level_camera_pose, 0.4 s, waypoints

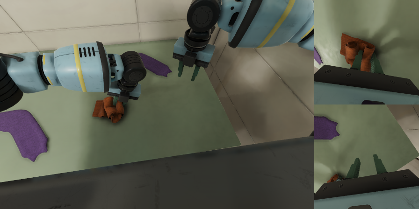R 110 344 342, 1 100 1, 91 0 -42, 40. L -160 459 294, -41 91 -3, 91 42 7, 25. Base. Head -8 58. Camera 1281, 0 85 53, 100 0 0
R527586335501600501591500458040 L460615324459591497591542507025 B500500500 E500500

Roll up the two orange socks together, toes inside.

R527586336 L460616324459591497591542507009
